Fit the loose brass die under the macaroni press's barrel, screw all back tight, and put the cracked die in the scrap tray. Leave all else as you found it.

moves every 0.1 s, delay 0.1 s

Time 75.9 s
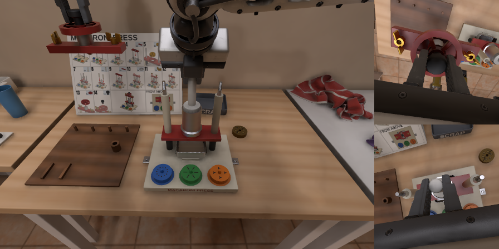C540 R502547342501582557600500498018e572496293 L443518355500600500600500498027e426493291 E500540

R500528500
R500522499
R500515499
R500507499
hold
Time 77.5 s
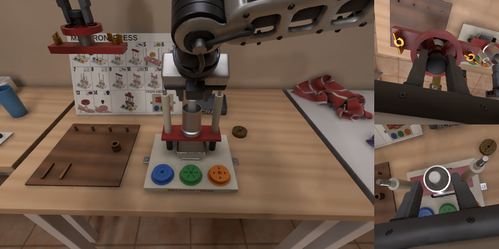C540 R504552337501583556600500498047e574497292 L445519354500600500600500498027e426492291 E500540

R546486481486500500505 L545497489
R552491483484500500500e543506480 L550497488
R552492485483500500506e539507479 L551497488
R551489491483500500500 L551497488
R551487500482500500505 L551497488e531495499
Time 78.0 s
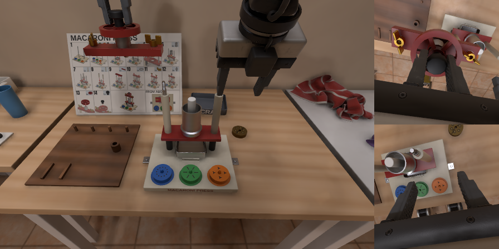C540 R528544326501594534600500498062e595497282 L468518349500600500600500498027e434491291 E500540

R547485512482500500500 L551497488e535497498
R540485520484501500500 L550497488e537499498
R530487520488501500500 L546501489e535502498
R520490516491500500500 L540505490e529504498
R510495509 L524514494e510505501
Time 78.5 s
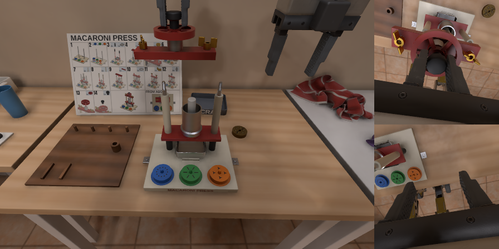C540 R551536332499600504600501498067e600500280 L496518342500600500600500498027e453490291 E500540

R503499503499500499503 L508522498e492504504
L499521500
L499515500
L500507499
hold
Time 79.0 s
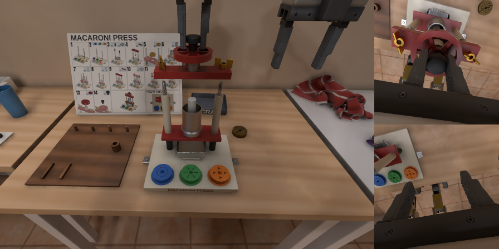C540 R554535334500600500600500498070e598500281 L503528341500600500600500498027e452493292 E500540

hold
hold
L500498500
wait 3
L500500500
L500503500
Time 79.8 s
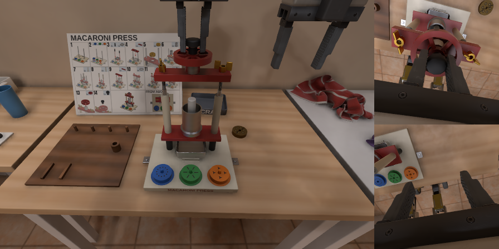C540 R554535335500600500600500498070e598500281 L502529341500600500600500498027e452493293 E500540

L499504500
L499503500
L500503500
L500503499
L500503499
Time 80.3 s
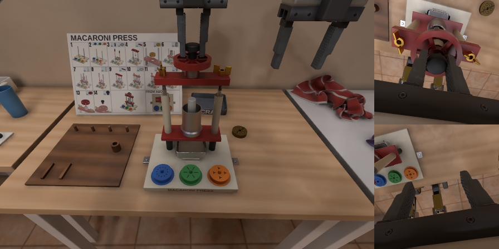C540 R554535335500600500600500498070e598500281 L502532341500600500600500498027e450494294 E500540

L500503500
L500503500
L500503499
hold
hold
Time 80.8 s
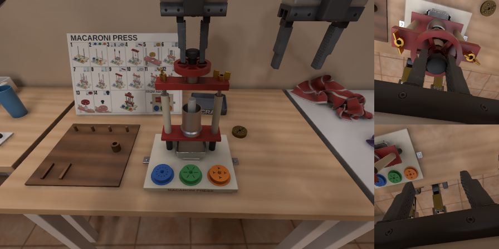C540 R554535335500600500600500498070e598500281 L502534341500600500600500498027e449495294 E500540

hold
L500498500
L500499500
L500501500
L500502500
L500503500
L500504500
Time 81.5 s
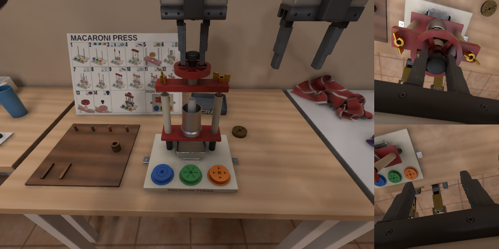C540 R554535335500600500600500498070e598500281 L502536341500600500600500498027e449495294 E500540

L500504500
L500503499
L500503499
L500503500
L500502500
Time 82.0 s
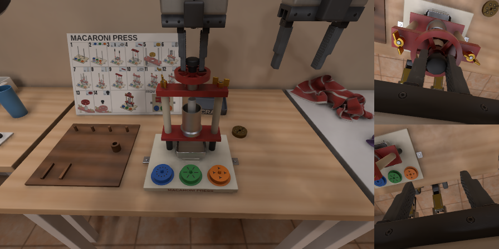C540 R554535335500600500600500498070e598500281 L502539341500600500600500498027e448496295 E500540

hold
hold
L500501500500500500523
hold
hold
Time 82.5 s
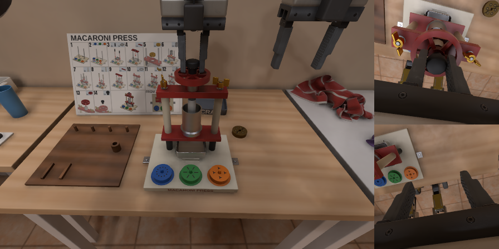C540 R554535335500600500600500498070e598500281 L502539341500600500600500498042e448496295 E500540

hold
L499494499
L498481499e505491494
R494500500 L487476499500500500507
R485502500 L469482498
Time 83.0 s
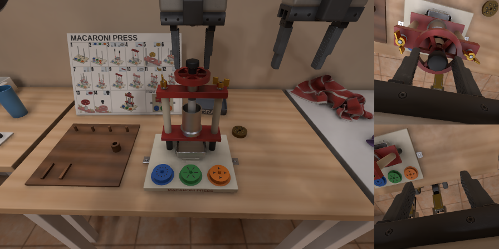C540 R553535335500600500600500498070e597500282 L501534341500600500600500498050e447493294 E500540

R473504501 L454490498500500500507
R463506500 L448497498e454495492
R459507500 L451504498500500500505e456498491
R459506499 L458513498
R465508499 L471520498
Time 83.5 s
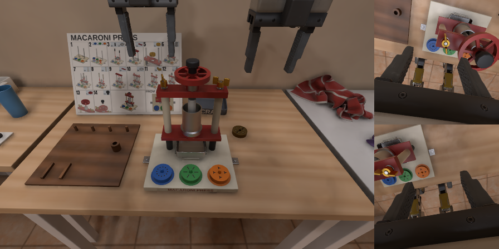C540 R538537335500600500600500498070e589499287 L479531340500600501600500498069e428491291 E500540

R476510500 L487524499
R488512501 L498523500
R496514501 L501520501
R499512500 L500514500
L500506500
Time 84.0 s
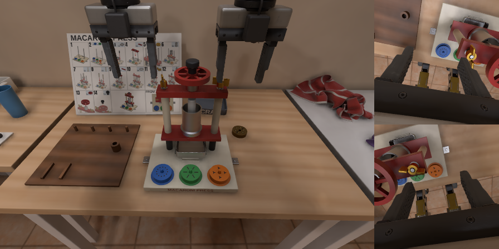C540 R527544335500600500600500498070e583501291 L472544340500600500600500498069e418497291 E500540

L500501500
R501500500
hold
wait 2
L500500501
hold
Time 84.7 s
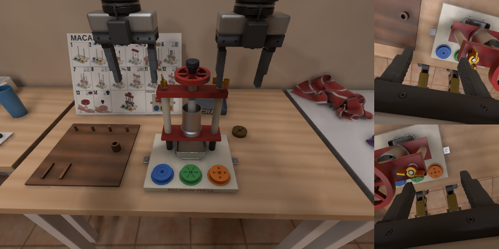C540 R527545335500600500600500498070e583501291 L471545340500600500600500498069e419497291 E500540

hold
hold
R496500506 L500500509
R492500512 L501500518
R494501518 L505501518e518500507
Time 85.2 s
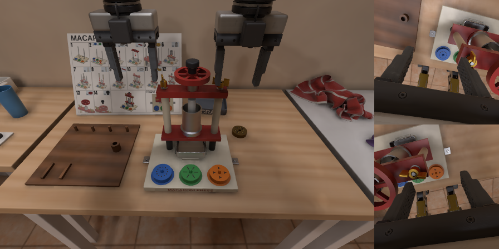C540 R525544337500600500600500498070e580501292 L472545344500600500600500498069e421498293 E500540

R499501520 L511500513
R504500520 L516499507
R508500517 L519500501
R514500509 L516500493
R519501502 L510500485
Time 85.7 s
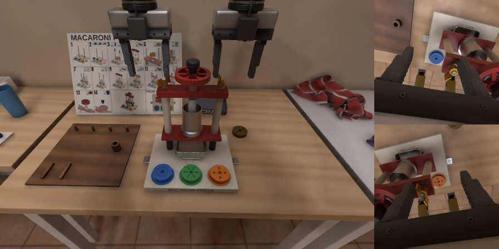C540 R527545346500600500600500498071e576502295 L479545347500600500600500498069e429498295 E500540

R518501494 L505500480
R513500487 L501500478
R507499482 L495500480
R501499479 L488499486
R496500480e509495493 L482500493
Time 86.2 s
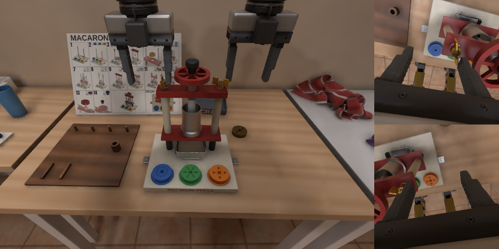C540 R533545340500600500600500497070e584502292 L479545337500600501600500498070e423496292 E500540

R492500483e503494495 L481500499
R485500490 L484500509
R481500498 L490500517e505501503
R483500506 L496501521e511501505
R487500512 L500500521
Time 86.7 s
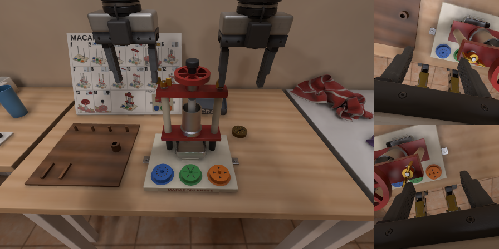C540 R527545335500600500600500497070e584500290 L472545340500600500600500497070e419497291 E500540

R492500518 L506501518
R498500521 L512501513
R504501521 L517500506
R508501518 L520500500
R514500510 L516501491
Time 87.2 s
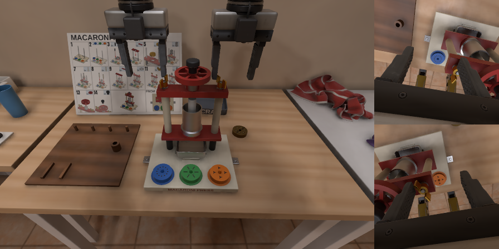C540 R526545344500600500600500498070e577501294 L477545347500600500600500497069e427498295 E500540

R519500502 L509501483
R518500494 L502500479
R513500488 L499500478e487492493
R506500482 L493499482
R501500479 L487499488
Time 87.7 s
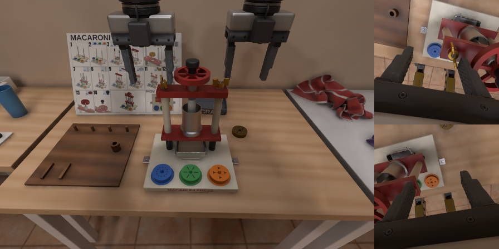C540 R533545342500600500600500497071e584502291 L479545337500600501600500498070e423496292 E500540

R497500480 L482501495
R492499482 L480500500
R485499490 L485500510
R481500498 L492500518
R483501506 L497501522
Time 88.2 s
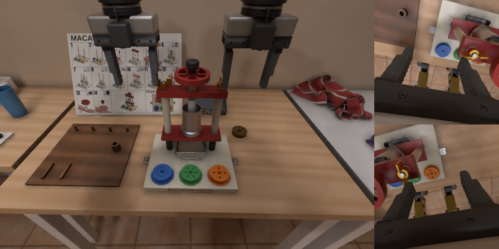C540 R528545335500600500600500497070e584501291 L472545340501600500600499497070e419497291 E500540

R487501512 L500501522
R493501518 L507500517
R498500521 L514500510
R504500521 L519500504e518498504
R508501518 L520500499e515496502
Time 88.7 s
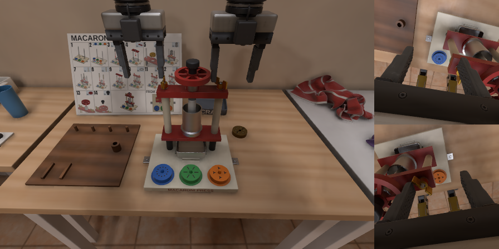C540 R525545343500600500600500498070e578502294 L475545347500600500600500497069e426499295 E500540

R514501510 L514500490
R519500502 L506500482
R518500494 L501500479
R513500488 L499500478
R507500482 L493500482
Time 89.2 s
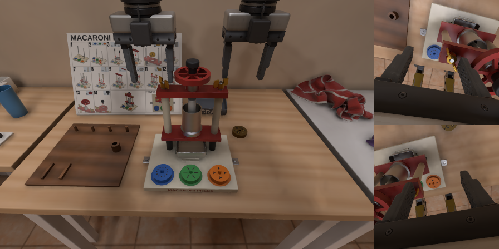C540 R532545344500600500600500498070e581503293 L480545340500600501600500498069e426497293 E500540

R501500479 L486500489
R497500480 L480500497
R492500483 L480500502e489500495
R485500490e495494500 L485500511e498500499
R481500498 L493500519
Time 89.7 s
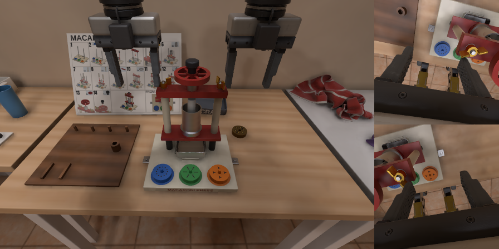C540 R531545335500600500600500497070e587502290 L472545337500600500600500497069e418496290 E500540

R483500506 L499501522
R487500512 L501501522
R493500517 L508501516
R498500520 L515500508
R504501521 L520500502
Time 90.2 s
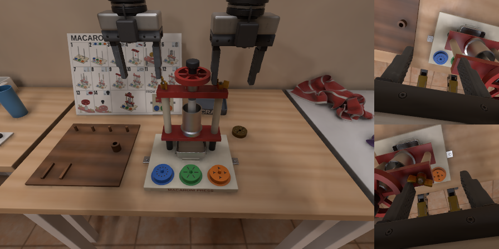C540 R525545341500600500600500498070e578501294 L475546347500600500600500498069e426499295 E500540

R508501519 L520501497
R514500510 L514501489
R519500502 L506500481e492493494
R518500494 L500499478e487492492
R513500487 L498499478e486494493
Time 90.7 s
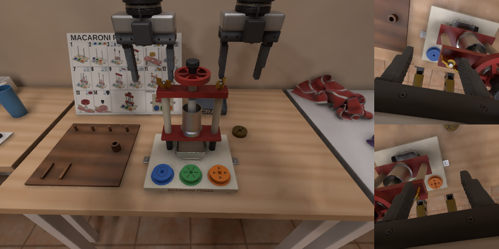C540 R532546345500600500600500498071e581502293 L480546340500600501600500498069e426497293 E500540

R507500482 L491500483
R501500480 L484500491
R497500480 L481500499
R492499482 L481500505
R486500490 L487500512
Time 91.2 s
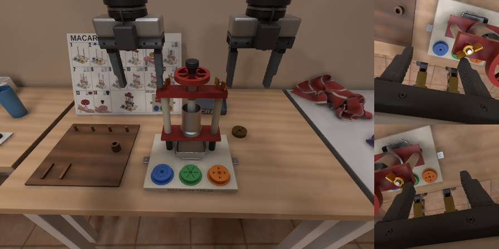C540 R532546336500600500600500498070e586502290 L474546336500600500600500498070e418497291 E500540

R481500498 L494500519
R483501506 L499501523
R486501511 L500501523
R491501509 L500501514
L500500504
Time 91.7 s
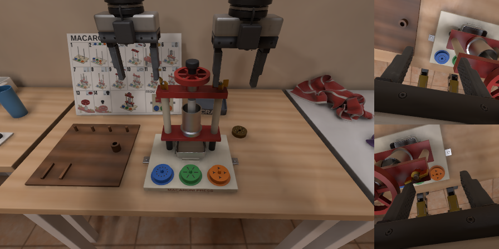C540 R525546337500600499600500498070e580501293 L472546346500600500600500498069e423500294 E500540

hold
hold
R500488502500499500500 L501491500
R500478502500496500489 L498481500500499500484e505490496
R498479502501483500500 L488478495500494500500
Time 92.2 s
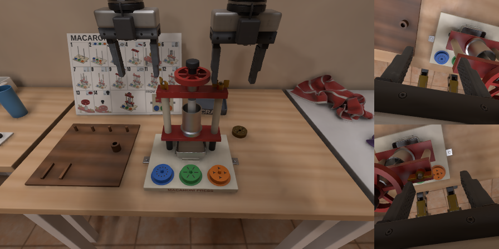C540 R524543338500600499600500500070e579501293 L472543346500600500600500498069e423499293 E500540

R496488502501470500485 L477480491500489500468
R494495503500465500500 L468487489500486500500
R494498503500464500490 L466494487500486500490
R495499503500463500500e495501502 L472498489500488500500
R495500502500463500491 L481499492499491500500
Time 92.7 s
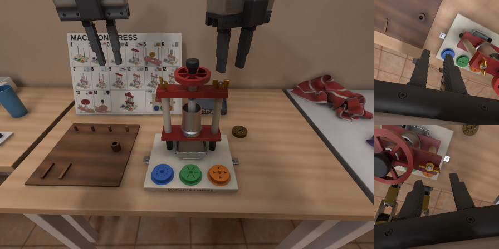C540 R522537339500600500580500561040e575500294 L456536341500600501598500521022e411495286 E500540

R495501503500463500500 L490499496
R495503503500463500491 L497500499500499500500
R495505503500464501500
R496508502500468500500
R497513501500480500500
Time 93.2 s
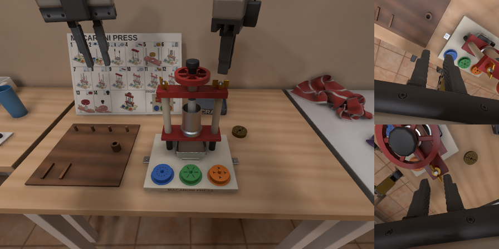C540 R519540341500600500524500597022e573503296 L454535339500600500597500525022e409495284 E500540

R498519500500491500500
R500519501
R500515500
R500508500
hold
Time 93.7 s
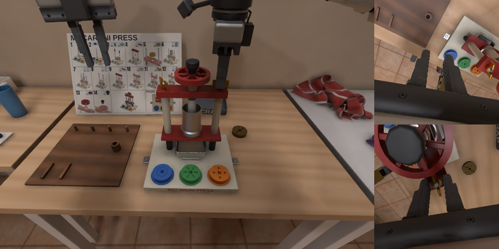C540 R519548341500600500516500599022e574507297 L454535339500600500597500525022e409495284 E500540

hold
R500500500500500500478
hold
hold
hold
R500500500500503500500
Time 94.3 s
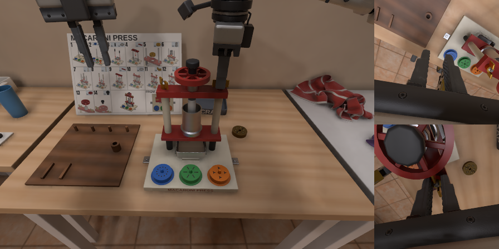C540 R519548341500600500516500599014e574507297 L454535340500600500597500525022e409495285 E500540

R500500501500517500500
R500500501500534500500
R500500501500546500500
R500500500500552500500e500491496
R500500500501554500500
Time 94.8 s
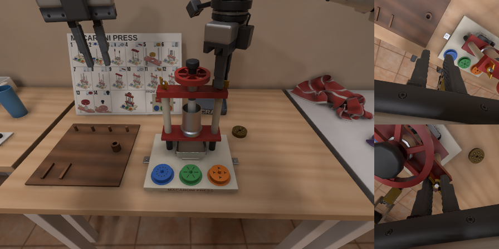C540 R519548341500600500557500582014e574506297 L454535339500600500597500525022e409495285 E500540

R500500500500554500500
R500500500500554500500
R500500500500554500500
R500500500500553500500
R500500500500551500500
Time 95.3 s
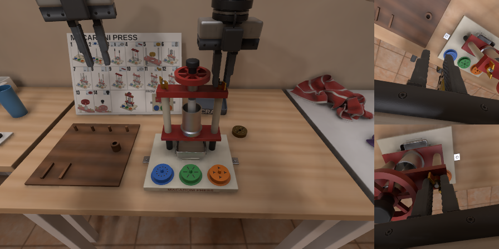C540 R519548341500600500600500494014e574502295 L454535339500600500597500525022e409495284 E500540

R500500500499544500500
R500500500499537500500
R500500500500530500500
R500500500500524500500
R500500500500521500500
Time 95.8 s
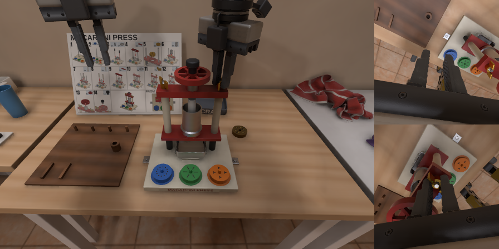C540 R519548341500600500568500427014e574500294 L454535339500600500597500525022e409495285 E500540

R500500500500519500500
R500500500500514500500e498494498
R500500500500510500500
R500500500500508500500
R500500500500508500500
